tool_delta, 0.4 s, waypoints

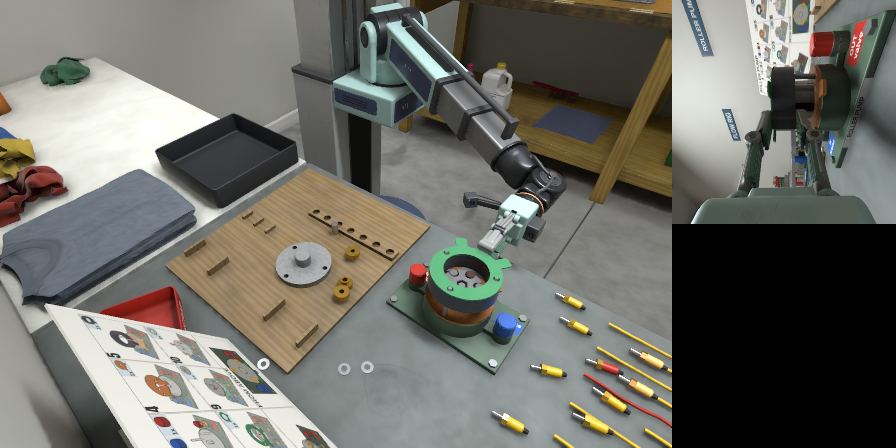R 218 489 443, -68 -5 -73, -3 100 -3, 30. Camera 581, -4 68 74, 100 6 0

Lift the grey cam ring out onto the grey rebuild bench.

R500484501504500500489
